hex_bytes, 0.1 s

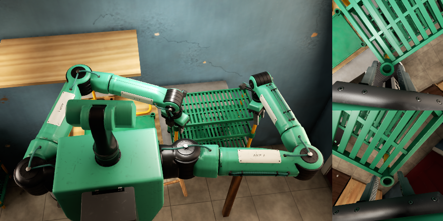R 412 1089 911, 15 98 -11, 61 0 80, 44. L 40 1091 860, 8 99 13, 79 2 -61, 44. Base. Camera 1363, 0 75 66, 100 0 0

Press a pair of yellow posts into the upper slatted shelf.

7AC8037AF8008008009A17F17F67EC8008008009A2800800800
